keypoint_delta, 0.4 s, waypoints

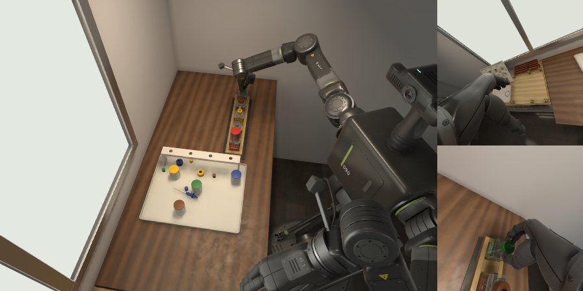R 128 1029 1186, 1 100 -2, 42 2 91, 24, tips 15 26 124, 24 65 126, 6 66 125, -10 42 56, -22 42 51. L 105 594 140, 0 100 0, 96 0 28, 96, tips 15 12 123, 21 -106 124, 4 -106 125, -13 -107 122, -28 -104 102. Base. Camera 1154, 0 79 61, 100 0 0

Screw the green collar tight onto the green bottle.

R499501500491500529512498469t500500500i500500500m500500500r500501500l500500500 L501500500499500500499499500 B500500500
